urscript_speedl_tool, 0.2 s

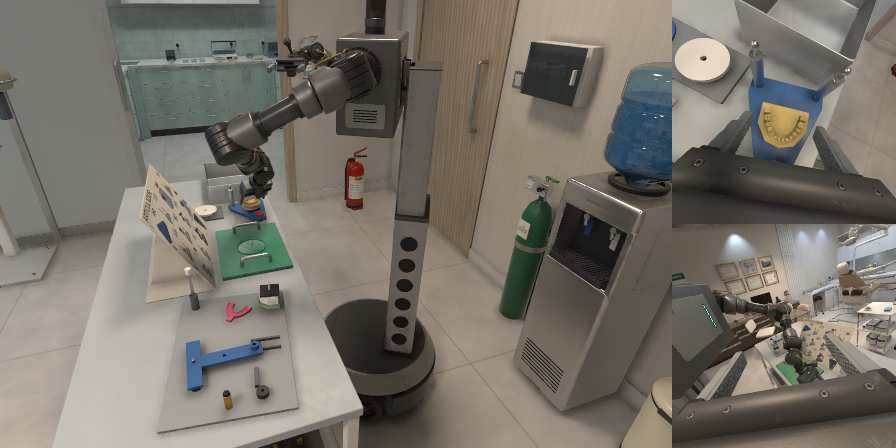R -203 235 1671, -20 7 -98, -98 2 20, 110. L -329 678 1433, -35 79 51, 82 -1 58, 85. Base. Camera 749, 0 48 88, 100 0 0

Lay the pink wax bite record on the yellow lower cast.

speedl(in_tool([0.000, 0.000, 0.000, 0.00, 0.00, 0.00]), a=5) # right
rq_move(0) # right
speedl(in_tool([-0.032, -0.042, -0.164, 0.07, -0.18, -0.49]), a=5) # left
rq_move(57) # left
set_base([0.000, 0.000, 0.00])
